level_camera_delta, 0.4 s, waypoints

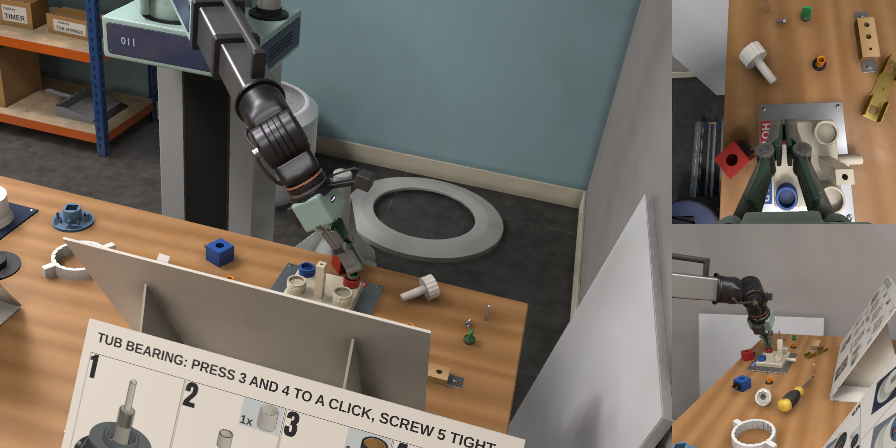R 85 688 1037, 56 81 -17, -30 0 -96, 3. Base. Camera 752, 4 51 86, 100 -8 0

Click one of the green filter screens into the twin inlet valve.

R499514500500500500497 B500500500
